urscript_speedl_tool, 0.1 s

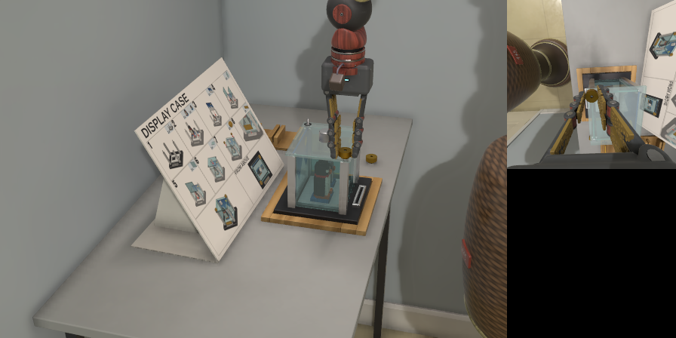R 165 618 1253, 1 100 0, -95 1 31, 25. Base. Camera 794, -1 47 88, 100 3 0

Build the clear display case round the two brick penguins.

speedl(in_tool([0.005, -0.001, 0.007, -0.02, 0.03, 2.06]), a=5)
rq_move(221)
set_base([0.000, 0.000, 0.00])
